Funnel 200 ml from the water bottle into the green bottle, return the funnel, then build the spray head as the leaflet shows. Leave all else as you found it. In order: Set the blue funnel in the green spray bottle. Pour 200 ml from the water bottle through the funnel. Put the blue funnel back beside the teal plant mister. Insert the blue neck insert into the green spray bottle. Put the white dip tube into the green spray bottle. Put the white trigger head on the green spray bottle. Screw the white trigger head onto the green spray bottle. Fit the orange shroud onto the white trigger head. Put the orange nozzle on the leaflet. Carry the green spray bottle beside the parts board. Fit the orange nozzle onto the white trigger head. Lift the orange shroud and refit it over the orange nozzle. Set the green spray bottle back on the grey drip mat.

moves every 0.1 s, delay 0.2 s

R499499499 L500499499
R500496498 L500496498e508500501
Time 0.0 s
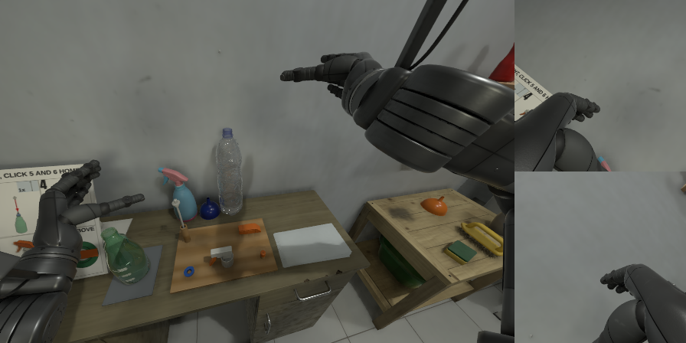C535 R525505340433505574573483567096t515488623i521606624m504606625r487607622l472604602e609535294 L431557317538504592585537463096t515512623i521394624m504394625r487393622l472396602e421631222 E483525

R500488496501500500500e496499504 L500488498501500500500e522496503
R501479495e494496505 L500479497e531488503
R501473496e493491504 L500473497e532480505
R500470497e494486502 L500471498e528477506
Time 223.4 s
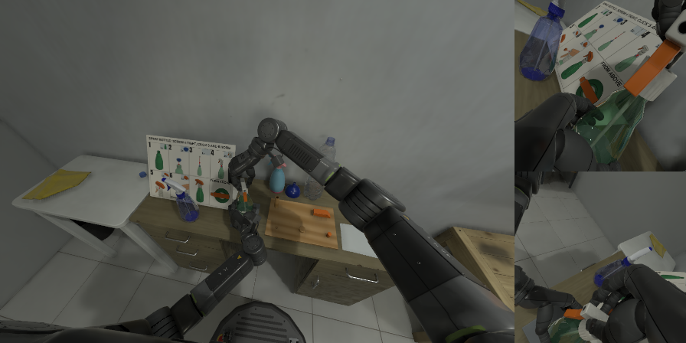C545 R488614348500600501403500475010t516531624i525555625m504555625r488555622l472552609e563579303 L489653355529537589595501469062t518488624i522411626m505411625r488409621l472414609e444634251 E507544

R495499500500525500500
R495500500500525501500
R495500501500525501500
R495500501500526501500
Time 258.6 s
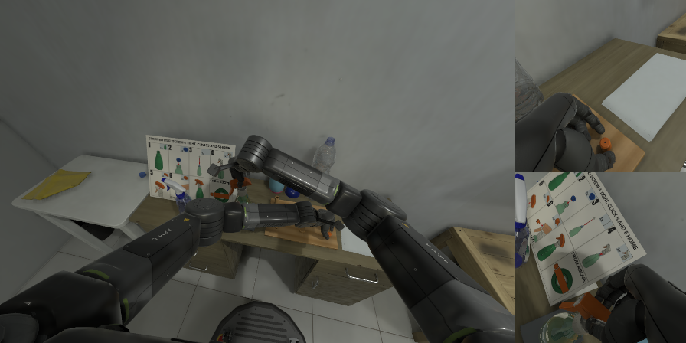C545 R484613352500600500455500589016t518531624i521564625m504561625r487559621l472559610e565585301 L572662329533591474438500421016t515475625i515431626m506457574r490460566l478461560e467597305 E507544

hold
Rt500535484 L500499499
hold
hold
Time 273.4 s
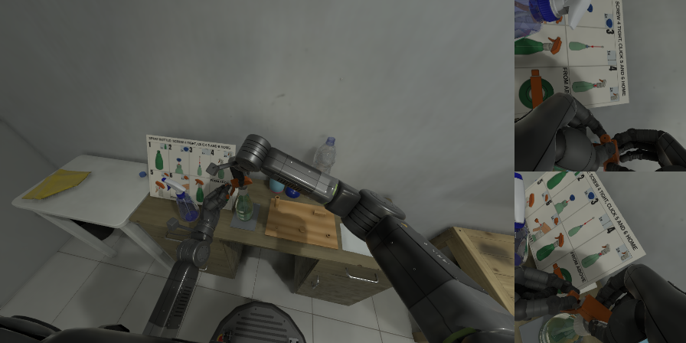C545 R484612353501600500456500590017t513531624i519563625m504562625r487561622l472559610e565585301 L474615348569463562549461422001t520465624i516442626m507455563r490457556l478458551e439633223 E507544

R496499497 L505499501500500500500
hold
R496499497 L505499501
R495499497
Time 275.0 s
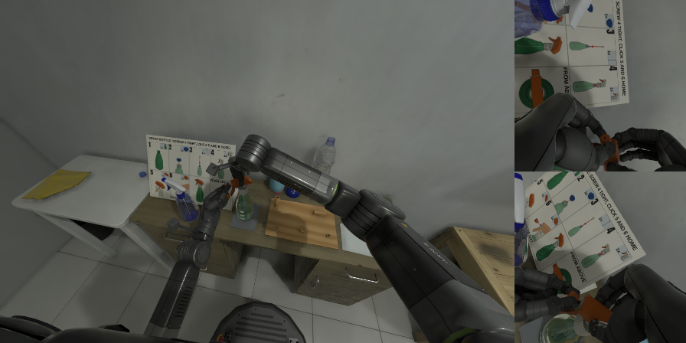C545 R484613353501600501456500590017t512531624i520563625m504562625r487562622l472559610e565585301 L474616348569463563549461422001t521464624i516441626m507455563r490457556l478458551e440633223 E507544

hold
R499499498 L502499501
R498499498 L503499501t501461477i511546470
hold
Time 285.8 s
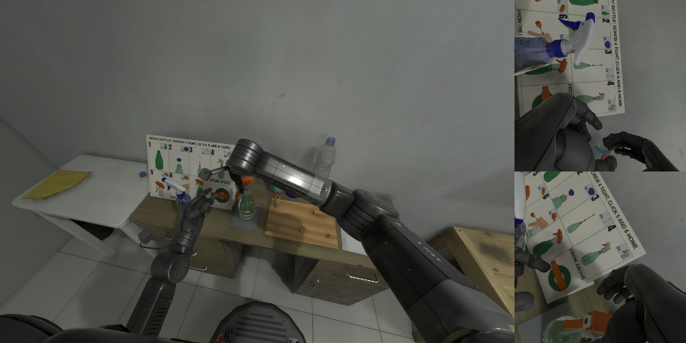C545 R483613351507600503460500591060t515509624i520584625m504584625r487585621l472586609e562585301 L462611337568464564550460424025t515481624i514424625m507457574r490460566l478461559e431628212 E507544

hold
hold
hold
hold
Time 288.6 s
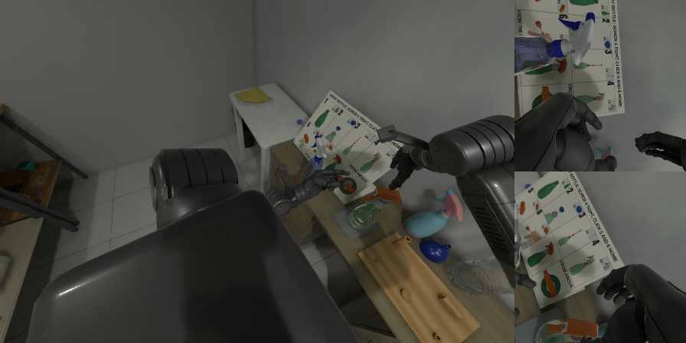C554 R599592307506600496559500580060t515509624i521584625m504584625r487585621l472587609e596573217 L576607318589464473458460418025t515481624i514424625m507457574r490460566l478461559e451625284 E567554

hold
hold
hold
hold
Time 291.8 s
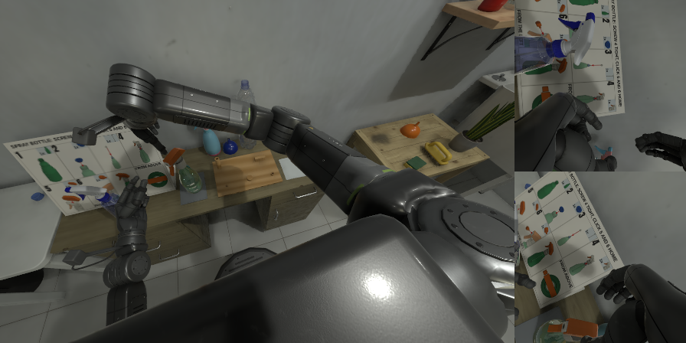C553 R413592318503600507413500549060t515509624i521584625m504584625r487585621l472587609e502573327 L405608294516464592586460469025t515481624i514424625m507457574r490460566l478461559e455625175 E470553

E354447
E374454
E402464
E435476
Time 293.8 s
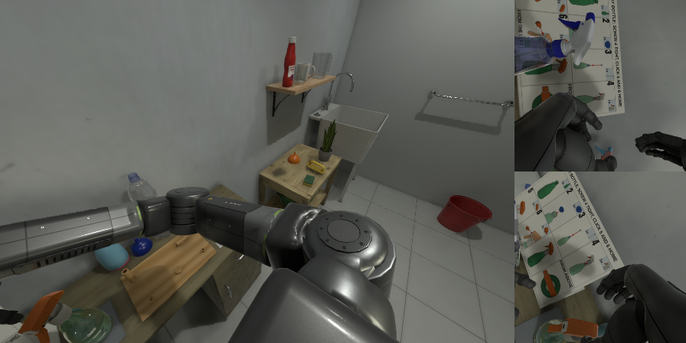C539 R393598289502600507403500524060t515509624i521584625m504584625r487585621l472587609e477578321 L391613264491464593591460493025t515481624i514424625m507457574r490460566l478461559e471630162 E455539

E657519
E642517
E621515
E594511
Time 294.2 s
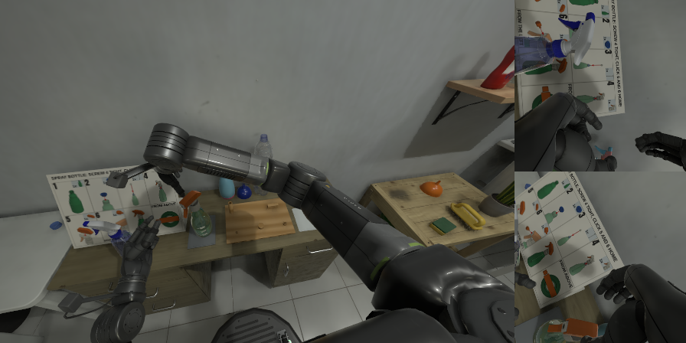C544 R448596341505600505435500576060t515509624i521584625m504584625r487585621l472587609e535577318 L432611321546464581570460441025t515481624i514424625m507457574r490460566l478461559e439629192 E490543

E562507
hold
hold
hold
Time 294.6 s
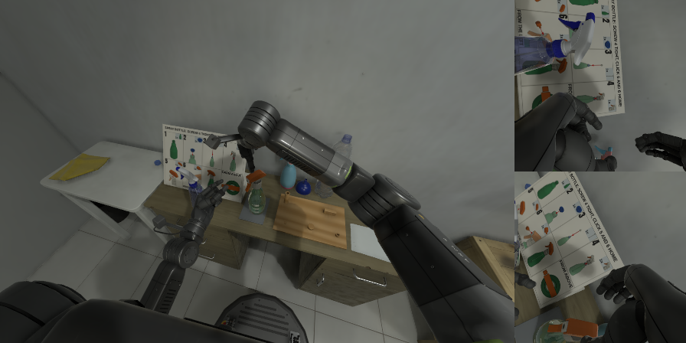C546 R497595353507600502470500595060t515509624i521584625m504584625r487585621l472587609e568575298 L475610341575464556541460418025t515481624i514424625m507457574r490460566l478461559e429628220 E513546

hold
hold
hold
hold
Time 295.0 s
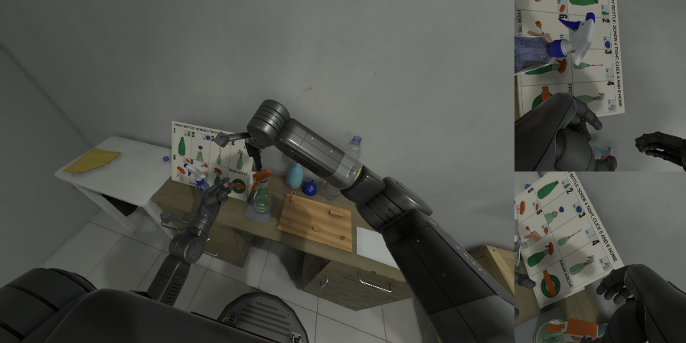C547 R499595353507600502472500596060t515509624i521584625m504584625r487585621l472587609e569575297 L477610342575464555540460418025t515481624i514424625m507457574r490460566l478461559e429627221 E514546

B498500500
B491500500
B481500500
B471500500
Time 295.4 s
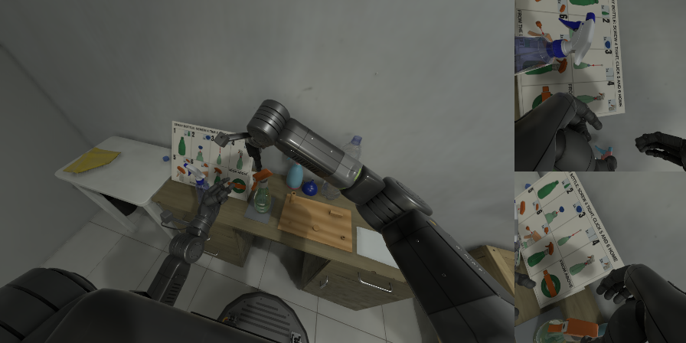C547 R499595353507600502472500596060t515509624i521584625m504584625r487585621l472587609e569575296 L476610341576464555540460418025t515481624i514424625m507457574r490460566l478461559e429627220 E514546

B462500500
B454500500
B447500500
B442500500
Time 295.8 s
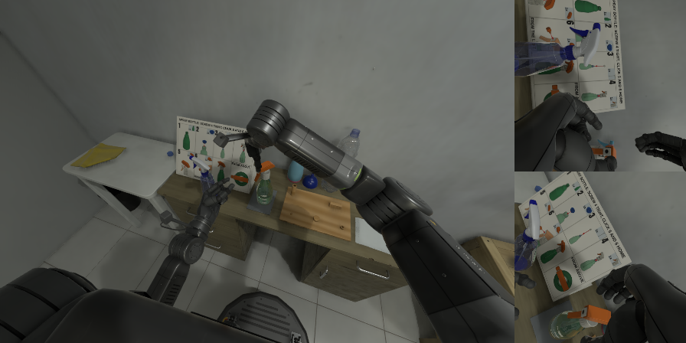C547 R499595352507600502472500596060t515509624i521584625m504584625r487585621l472587609e569575296 L476610341576464555540460418025t515481624i514424625m507457574r490460566l478461559e429627220 E514546

B438500500
B437500500
B436500500
B438500500
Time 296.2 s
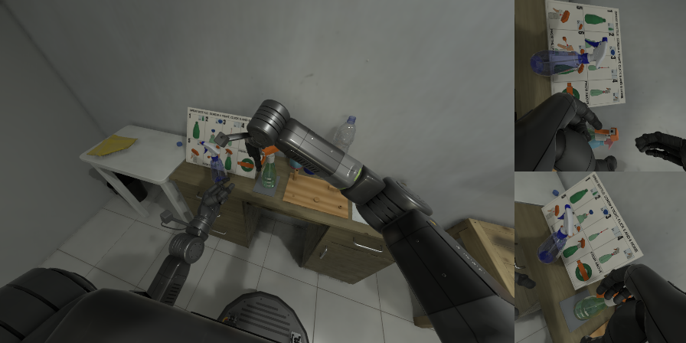C547 R499595353507600502472500596060t515509624i521584625m504584625r487585621l472587609e569575297 L477610342576464555540460418025t515481624i514424625m507457574r490460566l478461559e429627221 E514546

B441500500
B446500500
B451500500
B458500500
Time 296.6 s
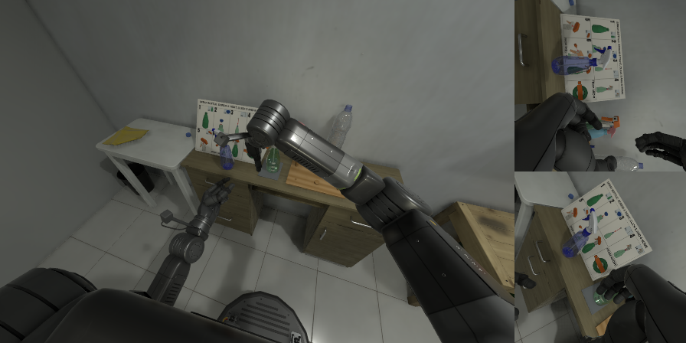C546 R499595353507600503472500596060t515509624i521584625m504584625r487585621l472587609e570576298 L477610342575464555540460418025t515481624i514424625m507457574r490460566l478461559e429628222 E514546

B467500500
B477500500
B487500500
hold
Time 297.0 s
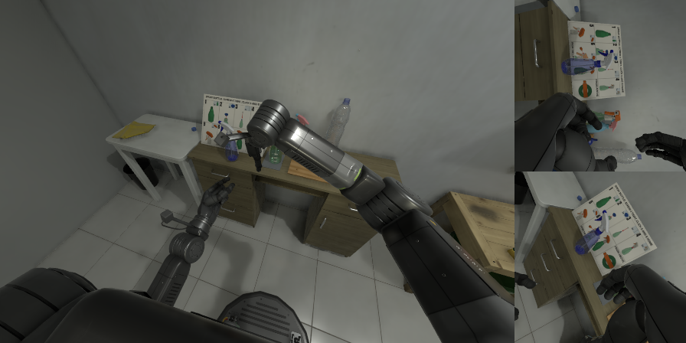C546 R499594354507600503472499596060t515509624i521584625m504584625r487585621l472587609e570576298 L477610342575463555540460418025t515481624i514424625m507457574r490460566l478461559e430628223 E514546

hold
hold
hold
hold
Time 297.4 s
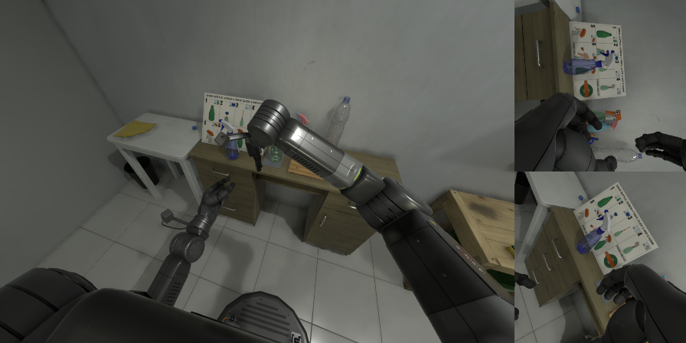C547 R499595353507600502472500596060t515509624i521584625m504584625r487585621l472587609e569575296 L477610342575464555540460418025t515481624i514424625m507457574r490460566l478461559e429628221 E514546

hold
hold
hold
E501500
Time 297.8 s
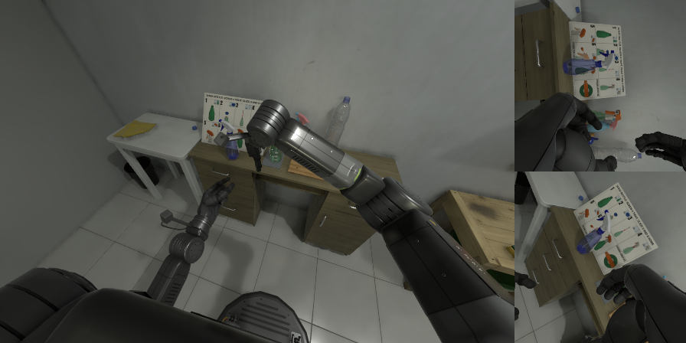C547 R499595353507600502472500596060t515509624i521584625m504584625r487585621l472587609e569575297 L477610342575464555540460418025t515481624i514424625m507457574r490460566l478461559e429628221 E514546

E512498
E535493
E567487
E600480
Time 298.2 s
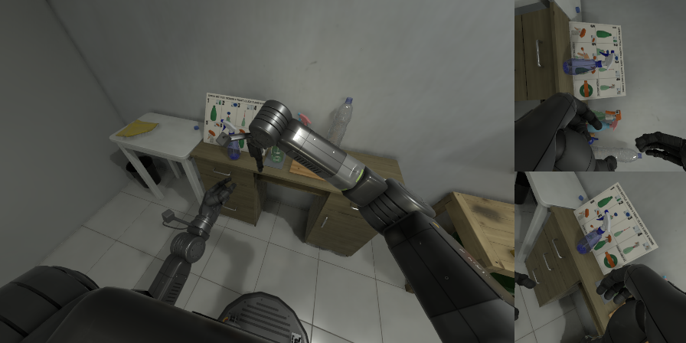C546 R505595353507600502476500597060t515509624i521584625m504584625r487585621l472587609e572576293 L482610343578464551536460416025t515481624i514424625m507457574r490460566l478461559e429628224 E517545

E627475
E645471
E651470
E646471
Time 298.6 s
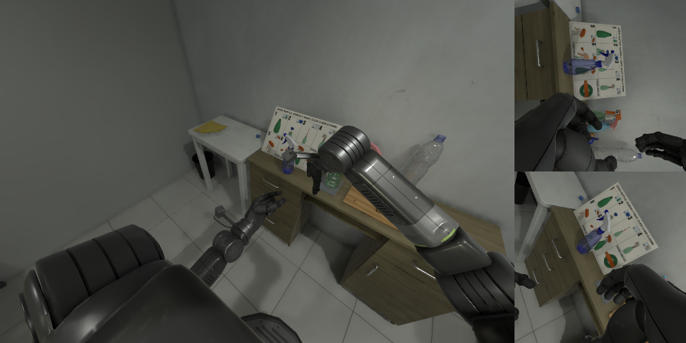C540 R562597335507600498524500597060t515509624i521584625m504584625r487585621l472587609e594578251 L537612337593464508493460409025t515481624i514424625m507457574r490460566l478461559e435630258 E545540

E630474
E604479
E570486
hold
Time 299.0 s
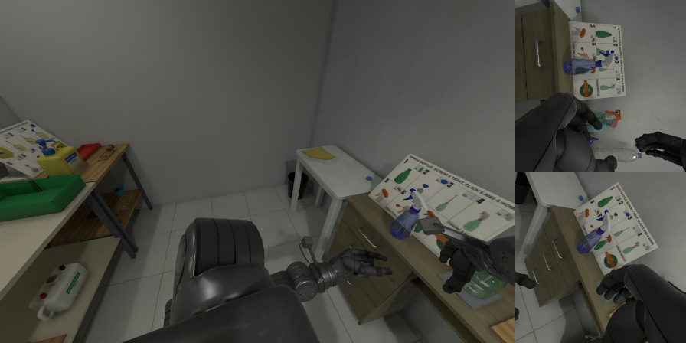C533 R612600282505600495574500567060t515509624i521584625m504584625r487585621l472587609e592581195 L592615298582464456443460428025t515481624i514424625m507457574r490460566l478461559e463633288 E578533

hold
hold
hold
hold
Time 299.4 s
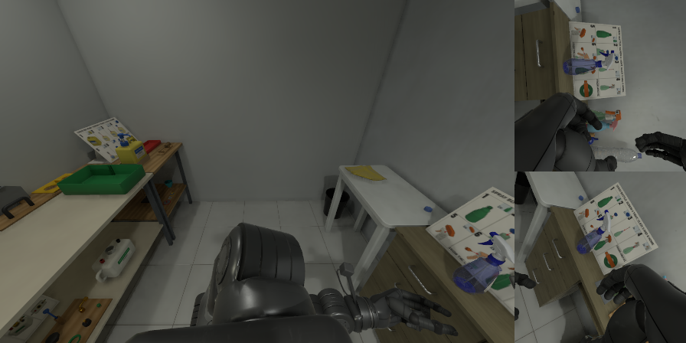C532 R618601268504600494582500557060t515509624i521584625m504584625r487585621l472587609e587581183 L600616285576464446435460436025t515481624i514424625m507457574r490460566l478461559e471633292 E586532

hold
hold
B500500502
B500500507
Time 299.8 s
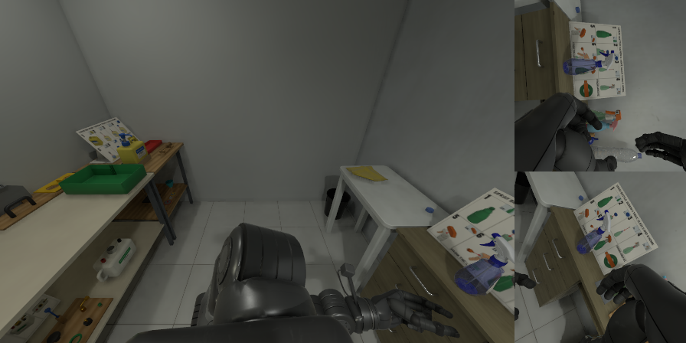C532 R618601267504600494582500557060t515509624i521584625m504584625r487585621l472587609e587581183 L600616285576464446435460436025t515481624i514424625m507457574r490460566l478461559e471633292 E586531

B500500515
B500500524
B500500533
B500500540
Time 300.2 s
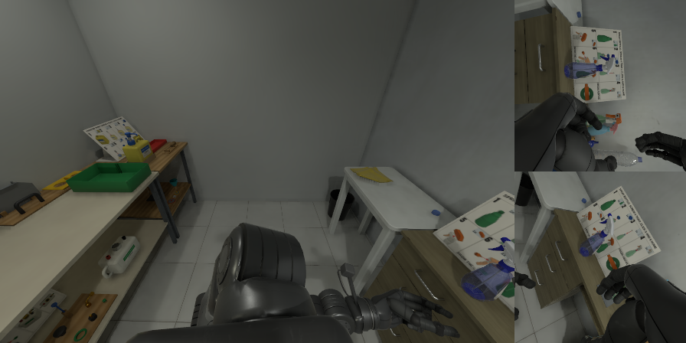C532 R618601267504600494582500557060t515509624i521584625m504584625r487585621l472587609e587581183 L600616285576464446435460436025t515481624i514424625m507457574r490460566l478461559e471633292 E586531

B500500547
B500500554
B500500561
B500500566
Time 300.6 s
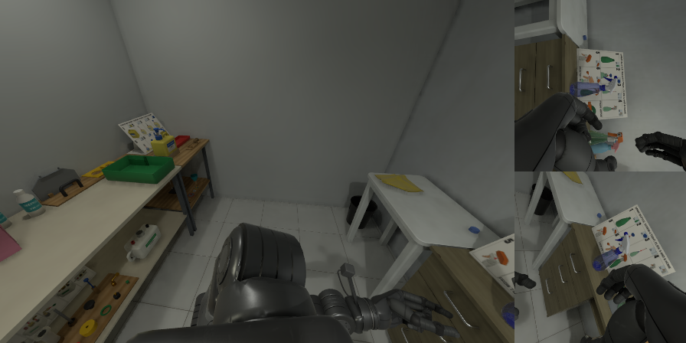C532 R618601267504600494582500557060t515509624i521584625m504584625r487585621l472587609e587581183 L600616285576464446435460436025t515481624i514424625m507457574r490460566l478461559e471633292 E586531

B500500570
B500500574
B500500578
B500500582
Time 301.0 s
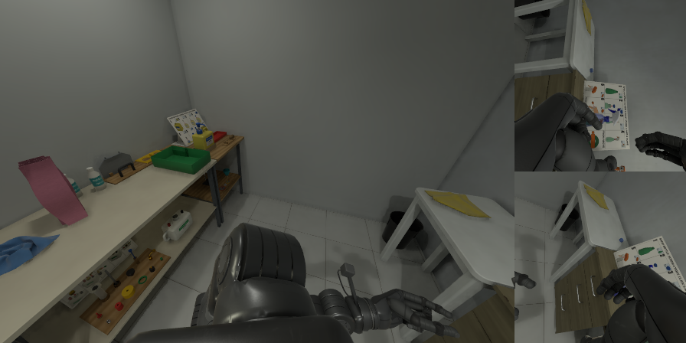C532 R618601267504600494582500557060t515509624i521584625m504584625r487585621l472587609e587581183 L600616285576464446435460436025t515481624i514424625m507457574r490460566l478461559e471633292 E586531

B500500582
B500500582
B500500583
B500500581
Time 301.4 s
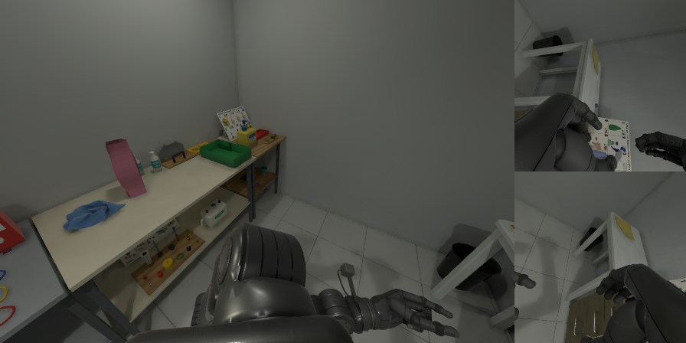C532 R618601267504600494582500557060t515509624i521584625m504584625r487585621l472587609e587581183 L600616285576464446435460436025t515481624i514424625m507457574r490460566l478461559e471633292 E586531

B500500581
B500500579
B500500574
B500500571
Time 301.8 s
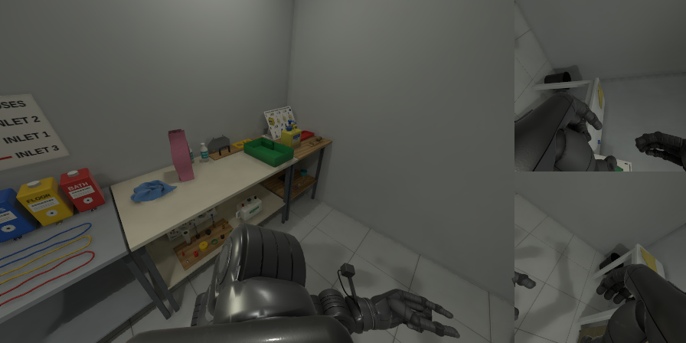C532 R618601267504600494582500557060t515509624i521584625m504584625r487585621l472587609e586581180 L600616285576464446435460436025t515481624i514424625m507457574r490460566l478461559e473633293 E586531

B500500567
B500500561
B500500553
B500500546
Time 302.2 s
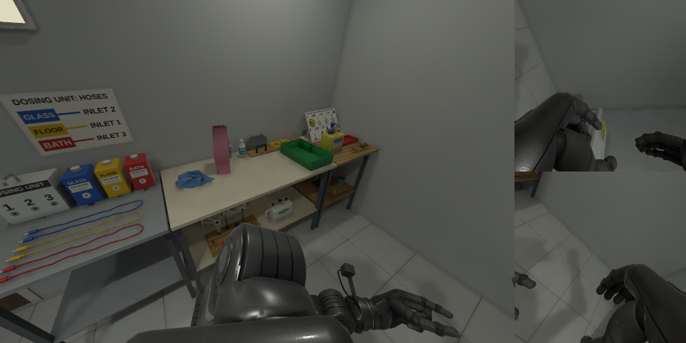C532 R618601267504600494582500557060t515509624i521584625m504584625r487585621l472587609e587581183 L600616285576464446435460436025t515481624i514424625m507457574r490460566l478461559e471633292 E586531

B500500540
B500500533
B500500524
B500500516
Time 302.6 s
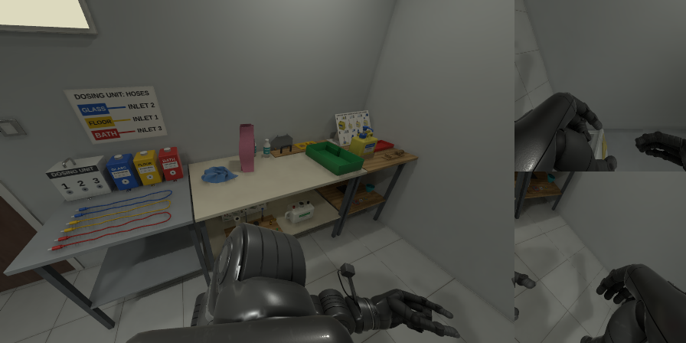C532 R618601267504600494582500557060t515509624i521584625m504584625r487585621l472587609e587581183 L600616285576464446435460436025t515481624i514424625m507457574r490460566l478461559e471633292 E586531

B500500508
hold
hold
hold
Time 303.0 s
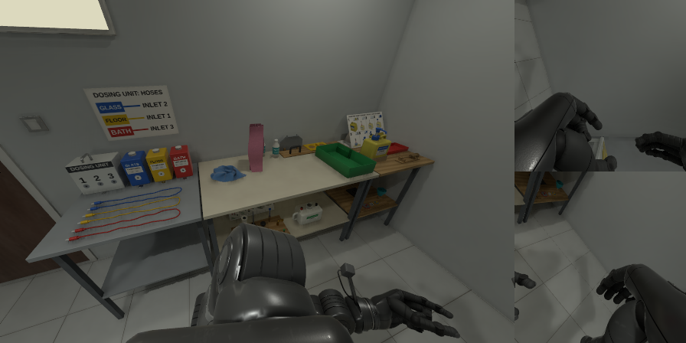C532 R618601267504600494582500557060t515509624i521584625m504584625r487585621l472587609e587581183 L600616285576464446435460436025t515481624i514424625m507457574r490460566l478461559e471633292 E586531

E490502
E467506
E435511
E403516
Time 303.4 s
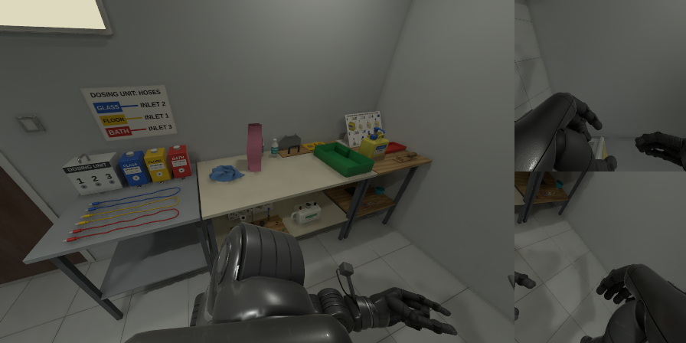C532 R616600272505600494580500561060t515509624i521584625m504584625r487585621l472587609e589581187 L598616289578464449437460433025t515481624i514424625m507457574r490460566l478461559e468633291 E583532

E376520
E358524
E352525
E358524
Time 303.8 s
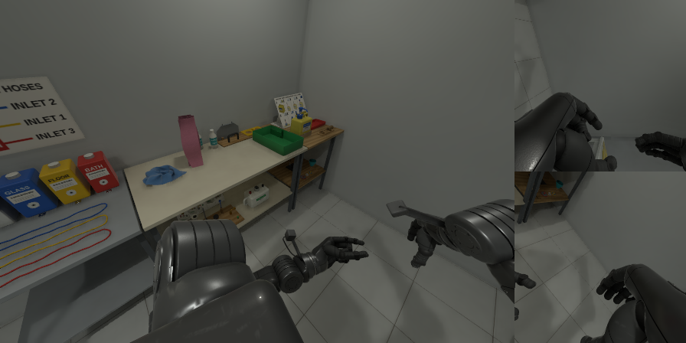C537 R582598321507600497543500590060t515509624i521584625m504584625r487585621l472587609e597579232 L558614327593464490475460412025t515481624i514424625m507457574r490460566l478461559e442631269 E556536

E375521
E401516
E437510
hold
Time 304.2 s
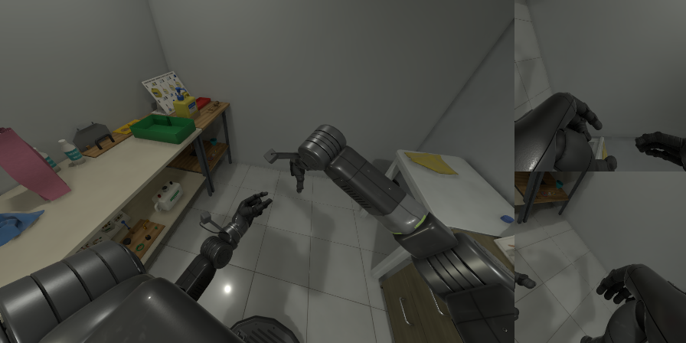C543 R519596351507600501488500599060t515509624i521584625m504584625r487585621l472587609e579577284 L495612343583464542526460412025t515481624i514424625m507457574r490460566l478461559e429629232 E524542

hold
hold
hold
hold
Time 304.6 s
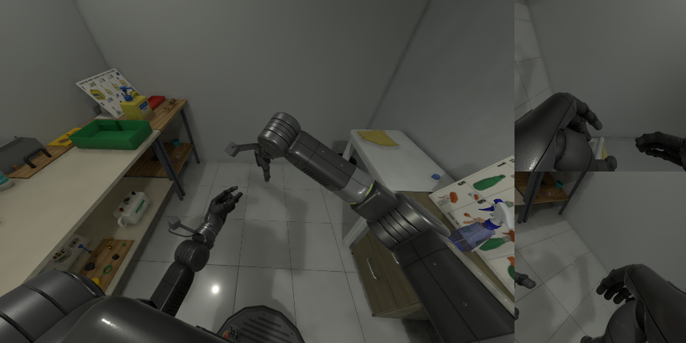C544 R506596352507600502477500597060t515509624i521584625m504584625r487585621l472587609e573576292 L483611342578464550536460416025t515481624i514424625m507457574r490460566l478461559e429629224 E517543

hold
hold
B500500498
B500500492
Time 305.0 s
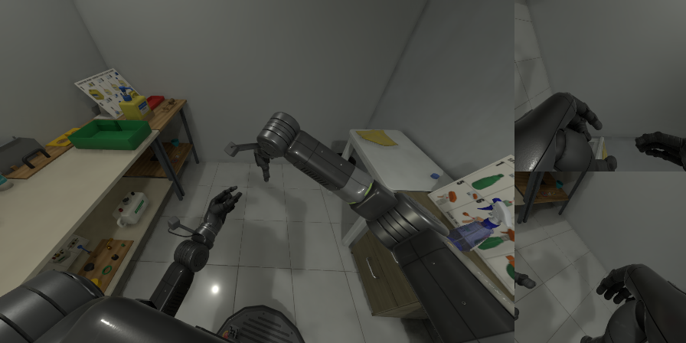C544 R505596352507600502477500597060t515509624i521584625m504584625r487585621l472587609e573576293 L483611342578464551536460416025t515481624i514424625m507457574r490460566l478461559e429629224 E517543

B500500483
B500500474
B500500466
B500500460
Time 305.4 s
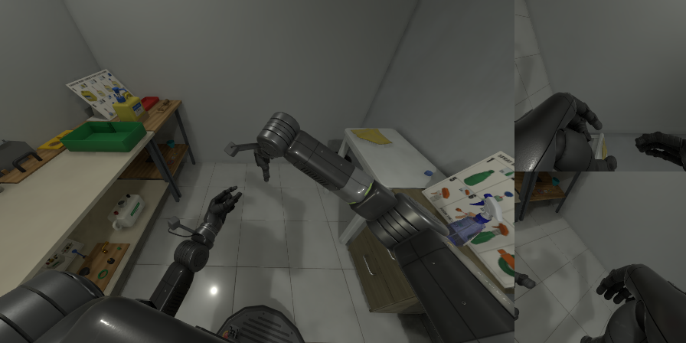C544 R505596352507600502477500597060t515509624i521584625m504584625r487585621l472587609e573576293 L483611342578464551536460416025t515481624i514424625m507457574r490460566l478461559e429629224 E517543

B500500452
B500500445
B500500439
B500500435
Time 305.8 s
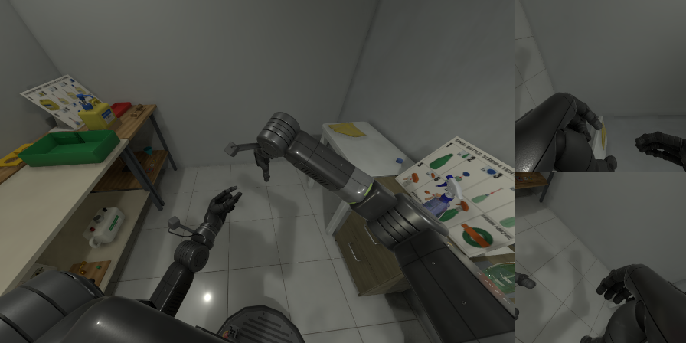C544 R505596352507600502477500597060t515509624i521584625m504584625r487585621l472587609e573576293 L483611342578464551536460416025t515481624i514424625m507457574r490460566l478461559e429629224 E517543

B500500430
B500500425
B500500422
B500500420
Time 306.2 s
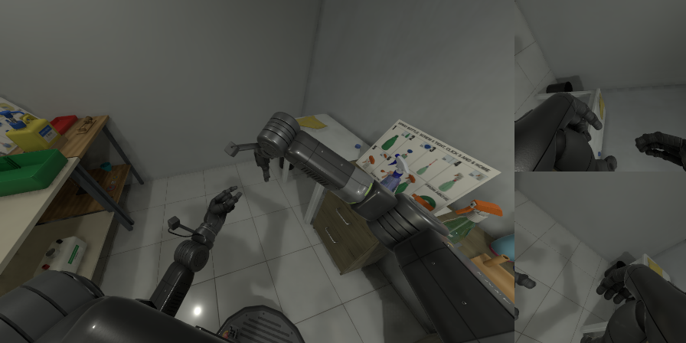C544 R506596352507600502477500597060t515509624i521584625m504584625r487585621l472587609e573577292 L483611342578464551536460416025t515481624i514424625m507457574r490460566l478461559e429629224 E517543

B500500417
B500500418
B500500416
B500500417
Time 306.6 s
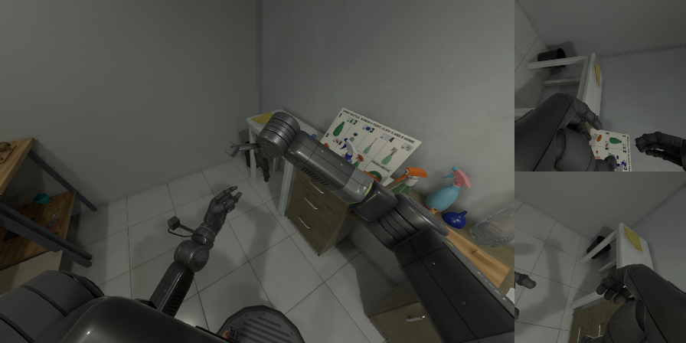C544 R505596352507600502477500597060t515509624i521584625m504584625r487585621l472587609e573577292 L483611342578464551536460416025t515481624i514424625m507457574r490460566l478461559e429629224 E517543

B500500419
B500500421
B500500425
B500500429
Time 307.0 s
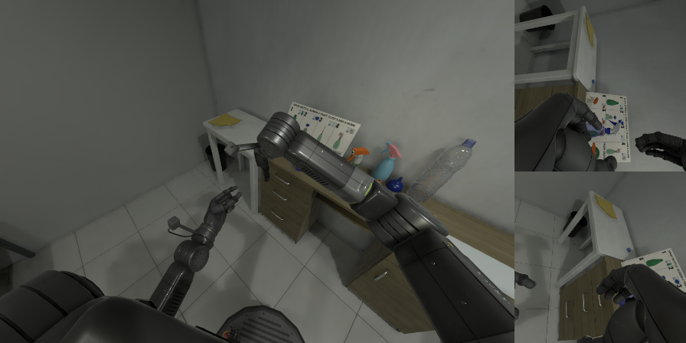C544 R505596352507600502477500597060t515509624i521584625m504584625r487585621l472587609e573577292 L483611342578464551536460416025t515481624i514424625m507457574r490460566l478461559e429629224 E517543

B500500433
B500500439
B500500445
B500500451
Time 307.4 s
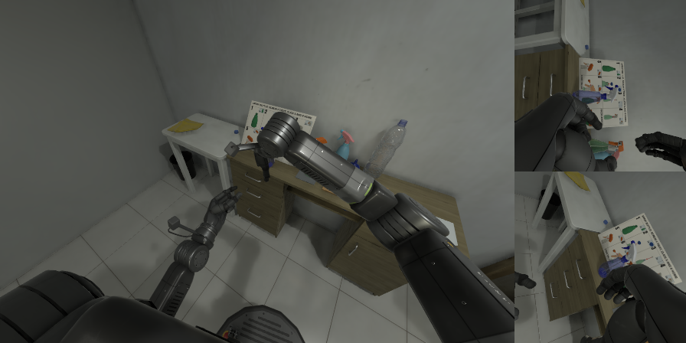C544 R505596352507600502477500597060t515509624i521584625m504584625r487585621l472587609e573577292 L483611342578464551536460416025t515481624i514424625m507457574r490460566l478461559e429629224 E517543

B500500459
B500500466
B500500474
B500500481
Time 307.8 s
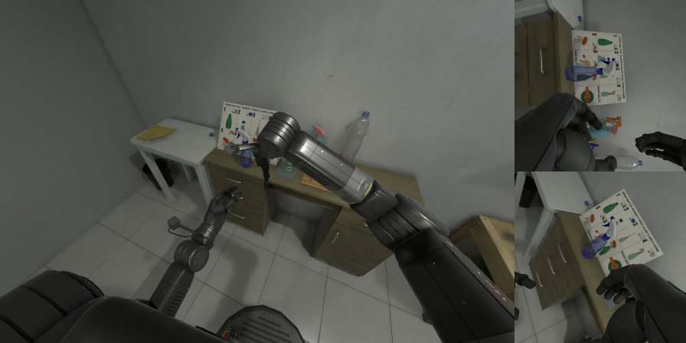C544 R505596352507600502477500597060t515509624i521584625m504584625r487585621l472587609e573577292 L483611342578464551536460416025t515481624i514424625m507457574r490460566l478461559e429629224 E517543

B500500490
B502499497
B508497500
B517494500
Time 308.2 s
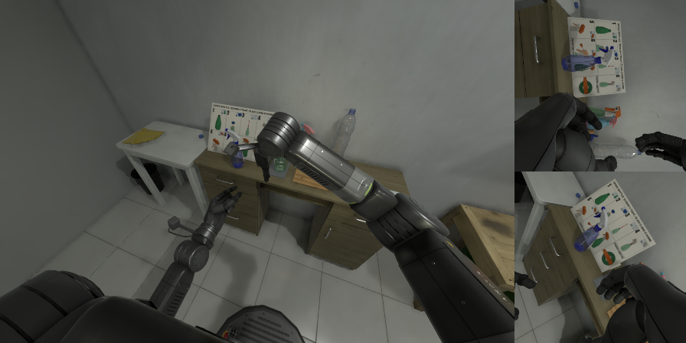C544 R506596352507600502477500597060t515509624i521584625m504584625r487585621l472587609e573577293 L483611342578464551536460416025t515481624i514424625m507457574r490460566l478461559e429629225 E517543

B527490500
B537486500
B545483500
B551480500
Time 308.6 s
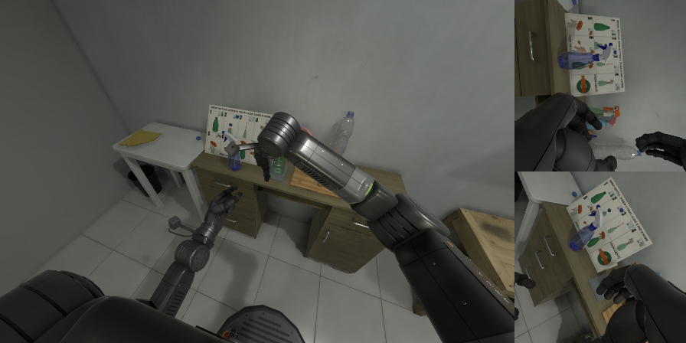C544 R506596353507600502477500597060t515509624i521584625m504584625r487585621l472587609e574577294 L483611343578464550536460416025t515481624i514424625m507457574r490460566l478461559e430629226 E517543

B556479500
B559477500
B562476500
B563476500
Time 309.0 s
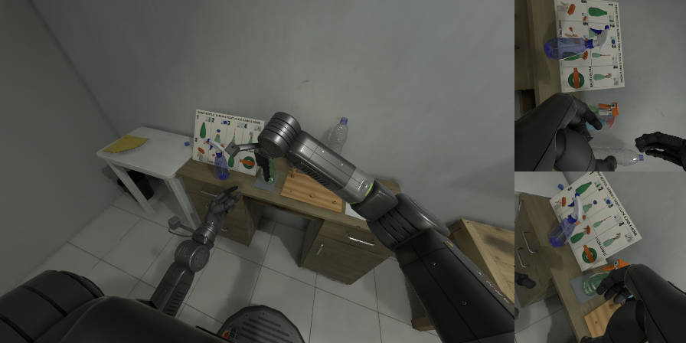C544 R506596352507600502477500597060t515509624i521584625m504584625r487585621l472587609e573577293 L483611342578464551536460416025t515481624i514424625m507457574r490460566l478461559e429629225 E517543

B563477500
B561477500
B556478500
B550481500
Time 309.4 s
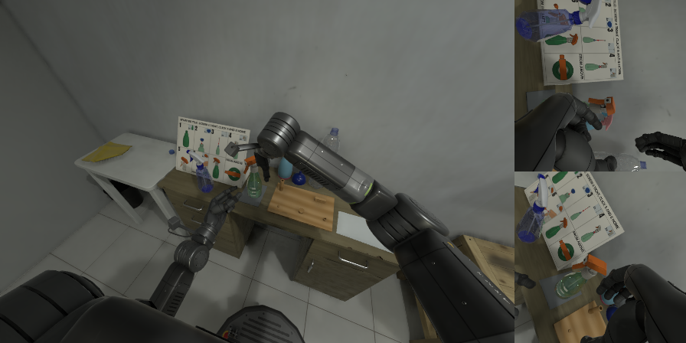C544 R505596352507600502477500597060t515509624i521584625m504584625r487585621l472587609e573576292 L482611342578464551536460416025t515481624i514424625m507457574r490460566l478461559e428628224 E517543

B544483500
B537486499
B528489499
B518493500
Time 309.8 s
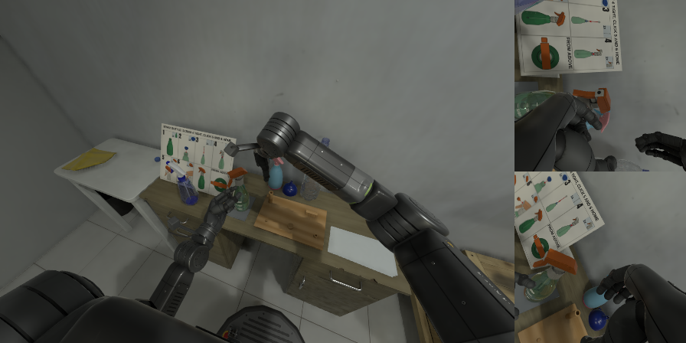C544 R505596352507600502477500597060t515509624i521584625m504584625r487585621l472587609e572576292 L482611342578464551536460416025t515481624i514424625m507457574r490460566l478461559e428628223 E517543

B508497501
hold
hold
hold
